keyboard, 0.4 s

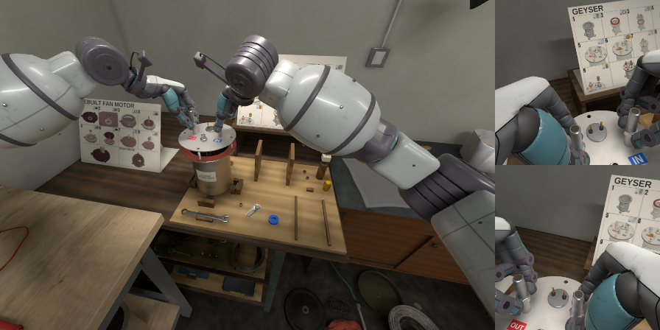R -86 277 534, -44 90 8, 18 0 98, 5, tips 21 40 153, 24 75 154, 8 56 79. L -179 277 549, 43 90 -8, -19 1 -98, 4, tips 22 -42 153, 24 -77 154, 9 -55 79. Base. Head 11 40. Camera 578, 0 64 77, 100 0 0

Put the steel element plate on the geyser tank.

R> f9 s2 e1 x5 L> a1 f9 s1 x4
